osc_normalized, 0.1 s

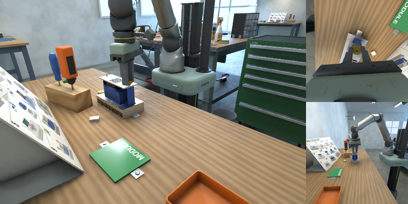R 531 247 124, 0 0 -100, 90 44 0, 27. Base. Camera 874 744 321, -61 -67 -42, -73 68 -2

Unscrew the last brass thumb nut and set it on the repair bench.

[0.000, 0.000, 0.000, -0.001, -0.001, 0.354, 1.00, 0.000, 0.000, 0.000]
